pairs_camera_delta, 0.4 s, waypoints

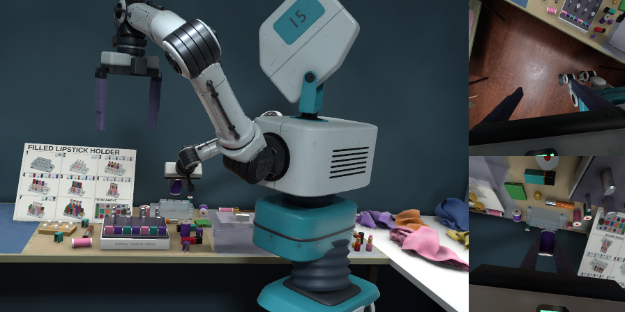R -223 109 1737, -28 40 87, -95 -3 -30, 34. L -254 -74 1081, -9 98 19, 71 -7 71, 128. Base. Camera 1390, 9 -98 -18

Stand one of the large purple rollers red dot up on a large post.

R: position x=+1 y=+0 z=+1 rotation rx=+0.0 ry=-0.2 rz=+0.1 grip=-10 | L: position x=+0 y=+0 z=+0 rotation rx=-0.2 ry=+0.0 rz=+0.0 | base forward=+0 left=+0 turn_left=+9.7
